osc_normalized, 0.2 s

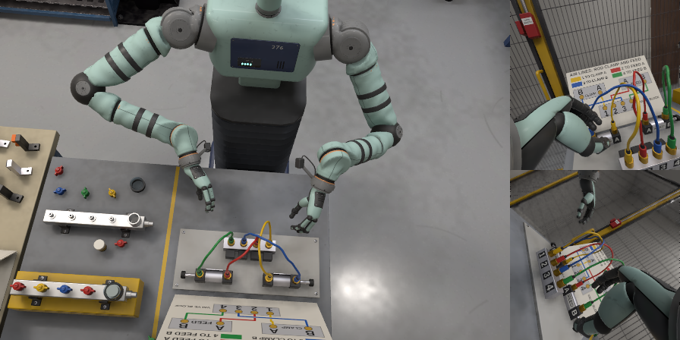R 451 -139 980, 59 10 -80, 66 51 55, 55, tips 13 6 104, 18 73 105, 3 73 105. L 513 112 1053, 25 -53 -81, -97 -20 -16, 21, tips 12 -22 105, 18 -56 105, 3 -57 105. Base. Camera 859 -43 2120, -42 4 -91, -5 100 6

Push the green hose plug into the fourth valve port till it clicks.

[-0.037, -0.066, 0.006, 0.161, 0.125, -0.113, -0.36, 0.000, 0.000, 0.000, 0.000, 0.000, 0.000, 0.000, 0.000, 0.000, 0.000, -0.002, 0.000, 0.000, 0.000, 0.000, 0.46, 0.000, 0.000, 0.000, 0.000, 0.000, 0.000, 0.000, 0.000, 0.000, 0.000, 0.000, 0.000]
